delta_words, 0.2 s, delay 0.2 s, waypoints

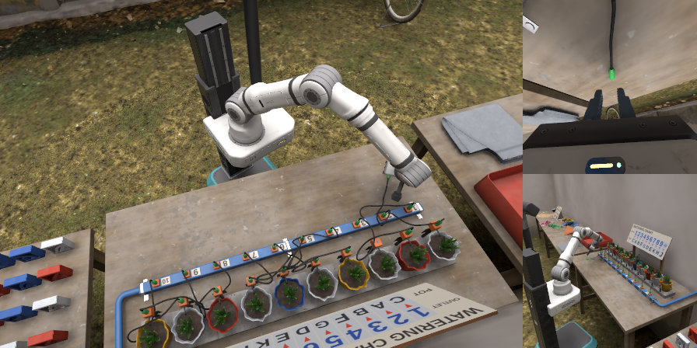R 455 905 555, 18 82 55, -95 0 32, 24. Base. Camera 969, -4 85 52, 100 5 0

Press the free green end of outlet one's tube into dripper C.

R left 2 down 14 away 6 tipaway 9 cw 2 tipright 3 B501500500
